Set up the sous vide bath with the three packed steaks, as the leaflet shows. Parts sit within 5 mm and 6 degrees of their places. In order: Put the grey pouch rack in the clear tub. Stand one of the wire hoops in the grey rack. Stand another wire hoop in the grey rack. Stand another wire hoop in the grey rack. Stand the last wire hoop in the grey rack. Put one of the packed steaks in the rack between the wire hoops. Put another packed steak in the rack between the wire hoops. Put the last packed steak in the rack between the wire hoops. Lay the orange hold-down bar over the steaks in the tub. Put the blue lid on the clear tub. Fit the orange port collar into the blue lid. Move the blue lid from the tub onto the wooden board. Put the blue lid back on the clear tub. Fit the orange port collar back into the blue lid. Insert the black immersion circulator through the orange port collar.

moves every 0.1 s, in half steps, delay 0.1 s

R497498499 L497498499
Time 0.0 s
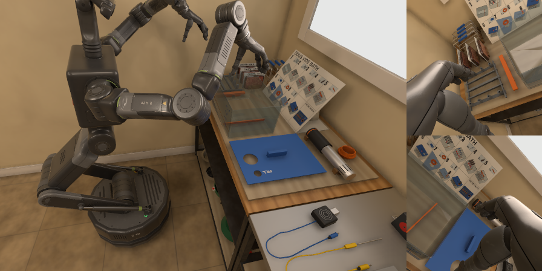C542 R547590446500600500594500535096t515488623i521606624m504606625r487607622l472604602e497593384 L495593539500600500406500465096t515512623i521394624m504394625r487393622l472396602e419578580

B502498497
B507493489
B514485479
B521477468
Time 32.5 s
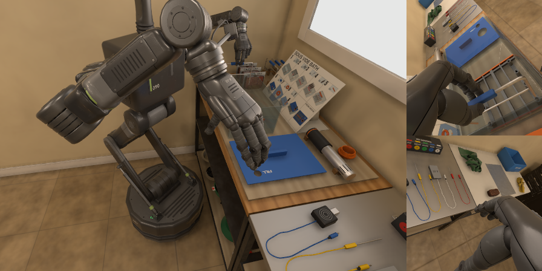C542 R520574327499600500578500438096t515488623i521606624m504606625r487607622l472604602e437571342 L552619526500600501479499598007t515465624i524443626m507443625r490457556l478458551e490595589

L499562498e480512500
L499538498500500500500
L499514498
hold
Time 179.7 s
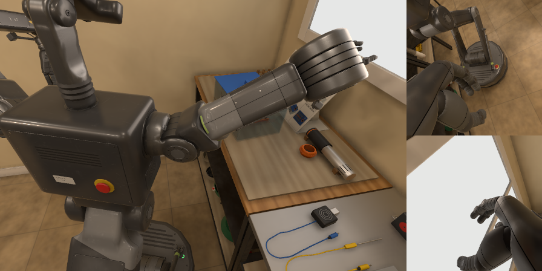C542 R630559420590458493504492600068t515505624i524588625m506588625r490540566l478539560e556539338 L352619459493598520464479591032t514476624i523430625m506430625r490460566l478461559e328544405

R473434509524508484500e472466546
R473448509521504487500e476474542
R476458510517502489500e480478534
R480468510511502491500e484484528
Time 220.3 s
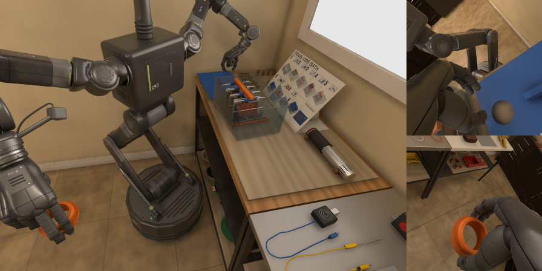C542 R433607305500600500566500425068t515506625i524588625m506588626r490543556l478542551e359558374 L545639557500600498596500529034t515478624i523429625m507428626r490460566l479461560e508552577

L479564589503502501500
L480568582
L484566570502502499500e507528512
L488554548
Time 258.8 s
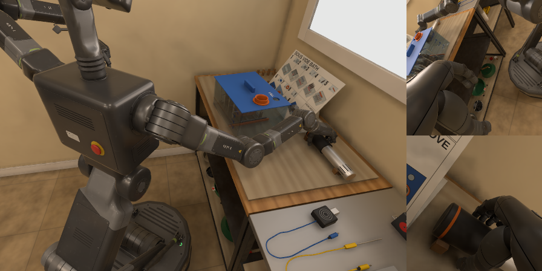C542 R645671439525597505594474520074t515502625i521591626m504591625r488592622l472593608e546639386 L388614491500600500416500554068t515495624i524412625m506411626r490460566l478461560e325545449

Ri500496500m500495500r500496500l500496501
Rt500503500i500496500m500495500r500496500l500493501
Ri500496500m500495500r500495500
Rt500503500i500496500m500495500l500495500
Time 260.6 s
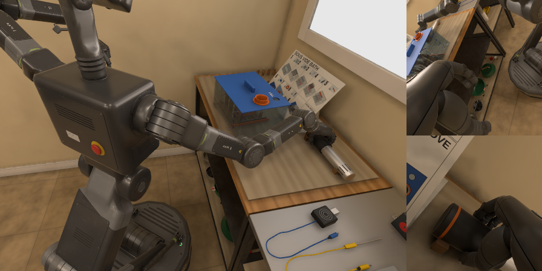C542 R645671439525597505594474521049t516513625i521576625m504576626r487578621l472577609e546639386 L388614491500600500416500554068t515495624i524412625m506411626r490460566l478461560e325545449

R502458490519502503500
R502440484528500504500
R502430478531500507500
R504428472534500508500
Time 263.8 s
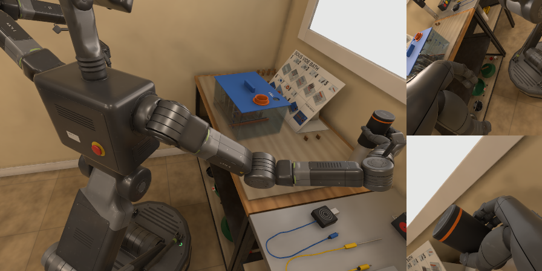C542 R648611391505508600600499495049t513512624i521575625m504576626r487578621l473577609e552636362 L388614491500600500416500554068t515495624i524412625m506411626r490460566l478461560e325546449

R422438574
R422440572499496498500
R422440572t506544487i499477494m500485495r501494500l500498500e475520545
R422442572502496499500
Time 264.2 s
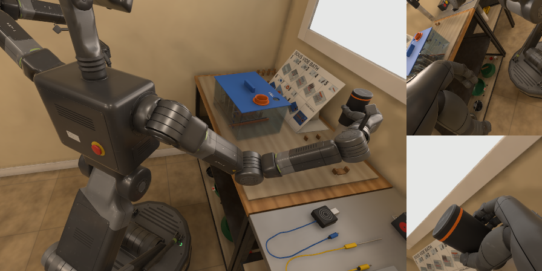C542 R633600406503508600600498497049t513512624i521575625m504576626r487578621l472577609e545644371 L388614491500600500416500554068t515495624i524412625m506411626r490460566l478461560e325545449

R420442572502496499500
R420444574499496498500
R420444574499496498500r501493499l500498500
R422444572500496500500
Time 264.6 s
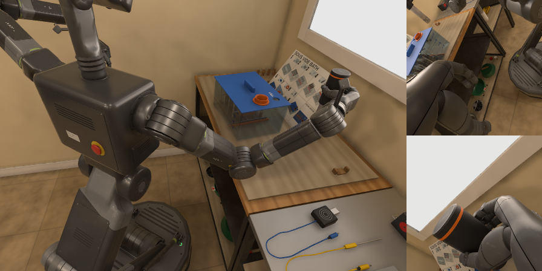C542 R617590421501508600600498499049t514512624i521575625m503576625r487577622l472576609e541647379 L388614491500600500416500554068t515495624i524412625m506411626r490460566l478461560e325545449

R420446572500496500500
R420448574500496500500
R420450574502496499500
R419452575500496500500
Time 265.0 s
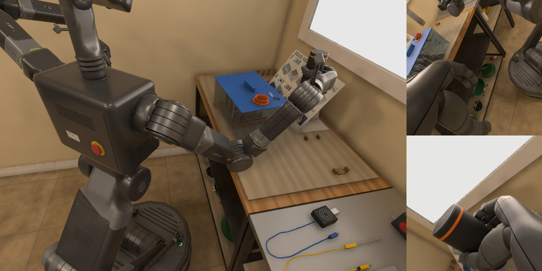C542 R602581436499508600600499501049t514512625i521575625m503576625r488577622l472576609e538646387 L388614491500600500416500554068t515495624i524412625m506411626r490460566l478461560e325545449

R418452573499496498500e484488554
R418454573499496498500
R420460574502496499500
R423468571
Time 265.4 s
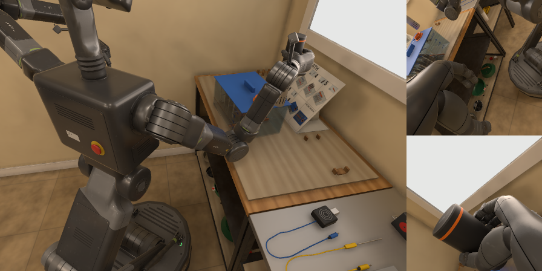C542 R585572451497508600600498503049t514512625i520575625m503575625r488577622l472576609e535644398 L388614491500600500416500554068t515495624i524412625m506411626r490460566l478461560e325545449

R436480559500498500500
R454496541500498500500
R472504522
R490504506500498500500
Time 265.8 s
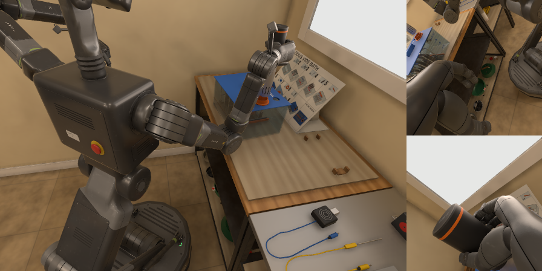C542 R574570463496507600600498504049t515512625i520575625m503575625r488577622l472576609e530643406 L387614492500600500416500554068t515495624i524412625m506411626r490460566l478461560e325545449

hold
R500496496
hold
hold
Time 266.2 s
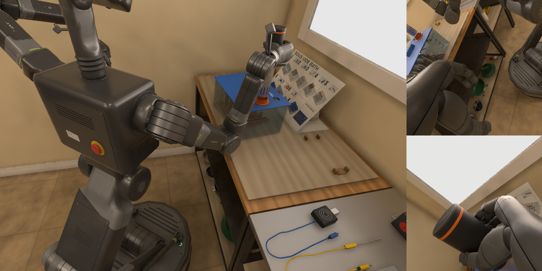C542 R573571463495507600600498505049t514512625i520575625m503575625r488577622l472576609e528644406 L388614492500600500416500554068t515495624i524412625m506411626r490460566l478461560e325545449

Rt506545486m501485495l500497500
R498494496
R500494494
hold
hold
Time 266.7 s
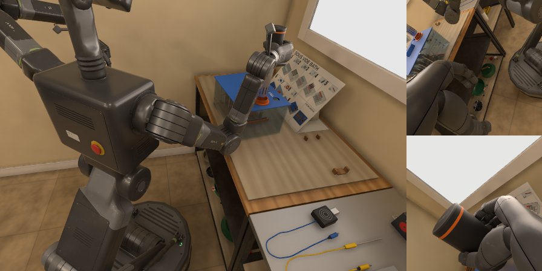C542 R573571463495508600600498505049t516512625i520575625m503575625r488576622l472575609e529644406 L388614492500600500416500554068t515495624i524412625m506411626r490460566l478461560e325545449

hold
R503502501t504544487l501497500
R506508504
hold
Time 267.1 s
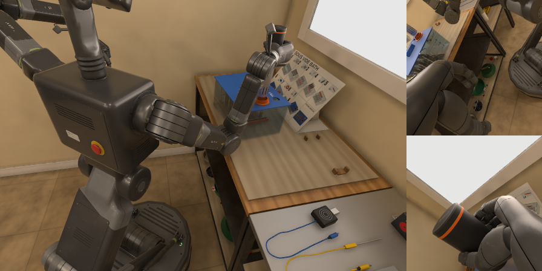C542 R573571463495507600600498505048t516512625i520575625m503575625r488576622l472574609e528644406 L388614492500600500416500554068t515495624i524412625m506411626r490460566l478461560e325545449

Rt503545486
hold
hold
hold
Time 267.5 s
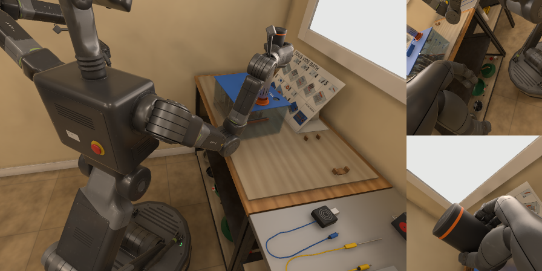C542 R574573464495508600600498505048t516512625i520575625m503575625r488576622l472574609e528645405 L388614492500600500416500554068t515495624i524412625m506411626r490460566l478461560e325545449

R498502496
R499508498
R499514498
R498512496
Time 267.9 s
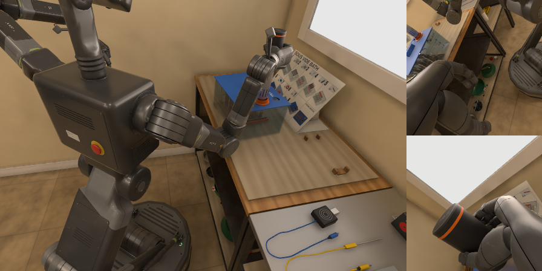C542 R574574464495507600600498505048t515512625i520575625m503575625r488576622l472574609e527646405 L388614492500600500416500554068t515495624i524412625m506411626r490460566l478461560e325545449

R498512496
R498508496
R498506496
hold
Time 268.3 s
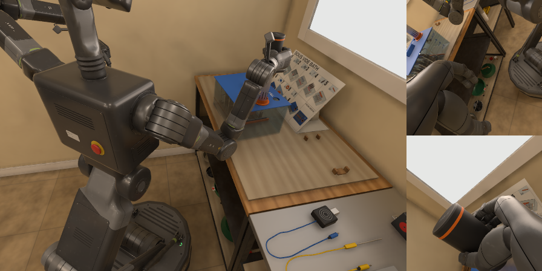C542 R574578464495507600600498505048t515512625i520575625m503575625r488576622l472574609e525648403 L388614492500600500416500554068t515495624i524412625m506411626r490460566l478461560e325545449

hold
hold
R499510498t502544487m502485495r500494499l501498500e503514477
R498530496e501530456
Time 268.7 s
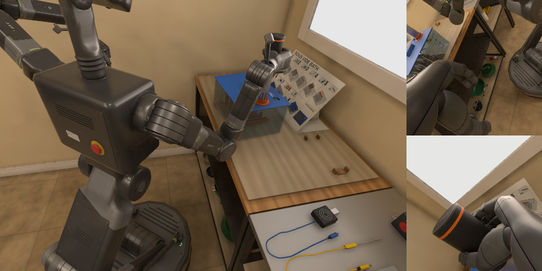C542 R574578464495507600600498505048t515512625i520575625m503575625r488576622l472574609e525649403 L388614492500600500416500554068t515495624i524412625m506411626r490460566l478461560e325545449

R500546494502500499500e488540451
R500552494e472540460
R498562496e467540453
R497570499e473542435
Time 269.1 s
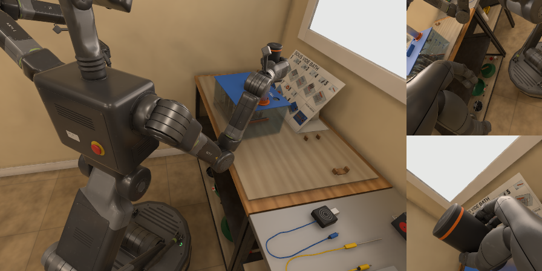C542 R574588463495506600600497505048t515512625i520575625m504575625r487576622l472575609e522656394 L388614491500600500416500554068t515495624i524412625m506411626r490460566l478461560e325545449

R499576498e470540434
R501574497e465534447
R501560497e467526462
R499544498e481518460
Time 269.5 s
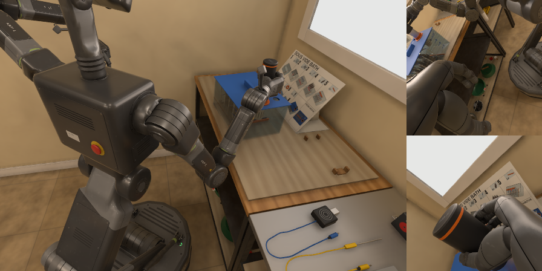C542 R574604463495507600600497505048t514512624i520575625m504575625r487576622l472575609e516664382 L388614491500600500416500554068t515495624i524412625m506411626r490460566l478461560e325545449

R499528498e495510463
R499520498e502506469
R499512498e500504480
R499508498
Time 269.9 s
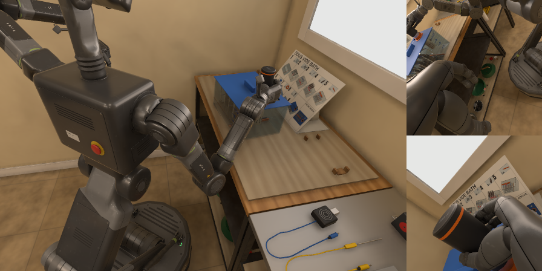C542 R574611463495506600600497505048t514512624i520575625m504575625r487576622l472575609e513666375 L388614491500600500416500554068t515495624i524412625m506411626r490460566l478461560e325545449

R499504498
R499506498
R499504498
R499504498
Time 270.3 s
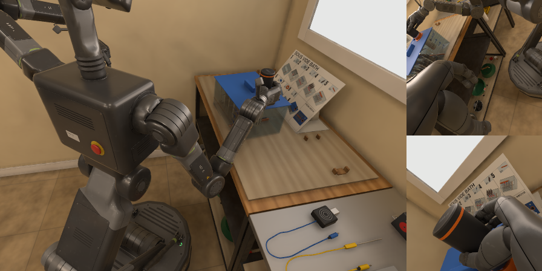C542 R574613463495506600600497505048t514512624i520575625m504575625r487576622l472575609e513667373 L388614491500600500416500554068t515495624i524412625m506411626r490460566l478461560e325545449

R499502498t504544486l501498500
R499502498
hold
hold
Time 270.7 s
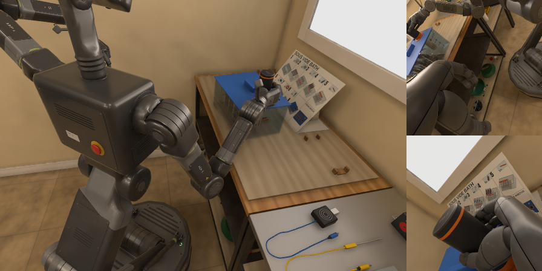C542 R574614463495506600600497505049t515511624i521575625m504575625r487576622l472575609e512667373 L388614491500600500416500554068t515495624i524412625m506411626r490460566l478461560e325545449

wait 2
R501500497t502524497i500489498m500492498r500497499l500499500
Rt499500500i500499500m500499500r500499500l499500500
Rt500499500i500501500m500501500r500501500l500501500
Rt499499500i500502500m500502500r500502500l500502500
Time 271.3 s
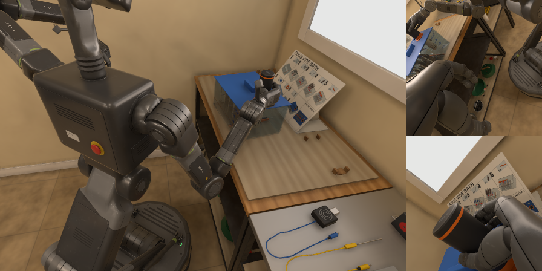C542 R574615463495506600600497505051t515509624i520576626m504576625r487577622l472575609e512667373 L387614491500600500416500554068t515495624i524412625m506411626r490460566l478461560e325545449

Rt500499500i500502500m500502500r500503500l501503500
R500500500t500498500i500502500m500503500r500503500l500504500
Rt500495500i500508500m500508500r500508500l501507500
Rt500493500i500512500m500513500r500512500l501511500
Rt500491500i500515500m500515500r500514499l501514498
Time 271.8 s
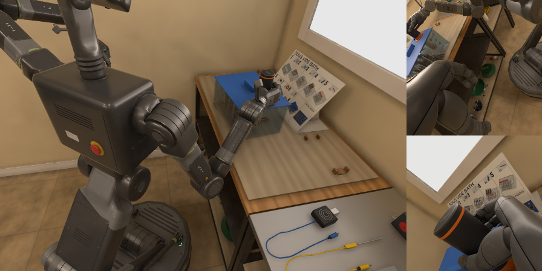C542 R573614463495506600600497505059t514507624i520580626m504580625r487581622l472580610e512667373 L387614491500600500416500554068t515495624i524412625m506411626r490460566l478461560e325545449

Rm500510500
Rt501497500l499506498
Rl499503499
hold
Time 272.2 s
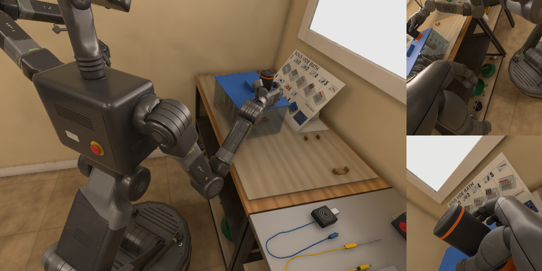C542 R573614463495507600600497505082t515498624i521594626m504595626r487595621l472594607e512667373 L387614491500600500416500554068t515495624i524412625m506411626r490460566l478461560e325545449

hold
R502498488
R503498471
R505496450
R504496438
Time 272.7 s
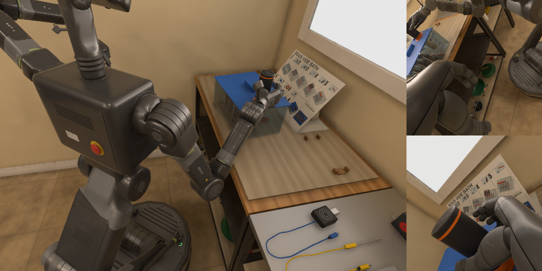C542 R574614459495507600600497505081t515498624i521595626m504595626r487595621l472595607e512667371 L387614491500600500416500554068t515495624i524412625m506411626r490460566l478461560e325545449

R505494435
R505492444
R503478455
R502456462
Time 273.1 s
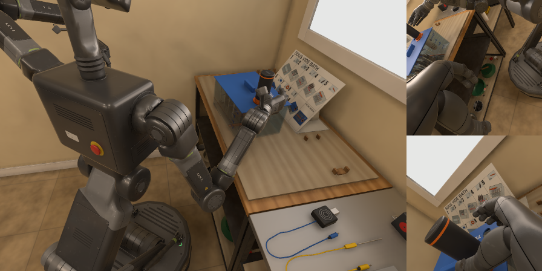C542 R574613447495507600600497505081t515498624i521595626m504595625r487595621l472595607e512667360 L387614491500600500416500554068t515495624i524412625m506411626r490460566l478461560e325545449

R502434464
R504418462
R504422464
R503438471
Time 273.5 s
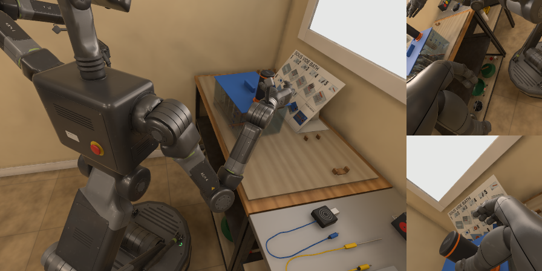C542 R575599440495506600600497505081t515498624i521595626m504595626r487595621l472595607e520664358 L387614491500600500416500554068t515495624i524412625m506411626r490460566l478461560e325545449

R504462483e532480493
R502484495e517490493
hold
hold
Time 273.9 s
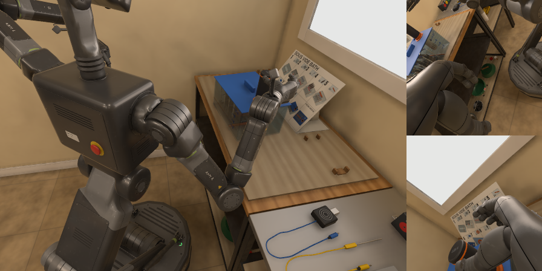C542 R575593436495507600600497505081t515498624i521595626m504595626r487595621l472595607e527660357 L387614491500600500416500554068t515495624i524412625m506411626r490460566l478461560e325545449

hold
hold
hold
R503500501
R503502503
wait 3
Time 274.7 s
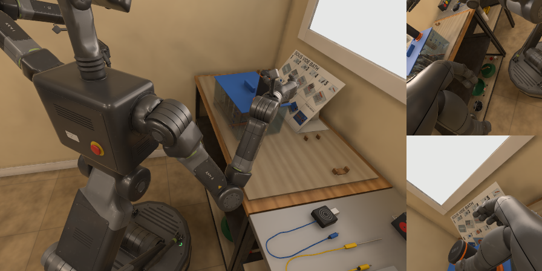C542 R575593437495506600600497505081t515498624i521595626m504595626r487595621l472595607e527660357 L387614491500600500416500554068t515495624i524412625m506411626r490460566l478461560e325545449

hold
hold
hold
hold
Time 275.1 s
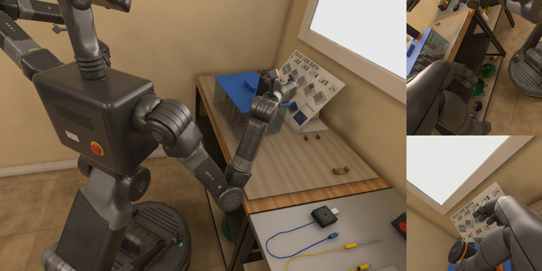C542 R575593437495506600600497505081t515498624i521595626m504595625r487595621l472595607e527660357 L387614491500600500416500554068t515495624i524412625m506411626r490460566l478461560e325545449

hold
hold
hold
hold
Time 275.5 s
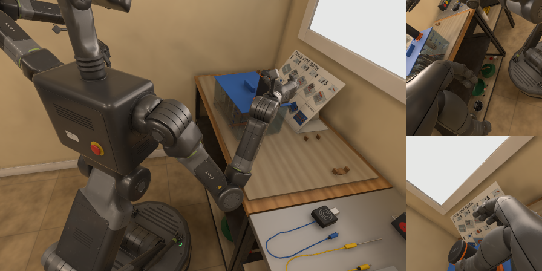C542 R575593437495507600600497505081t515498624i521595626m504595625r487595621l472595607e527660357 L387614491500600500416500554068t515495624i524412625m506411626r490460566l478461560e325545449

done
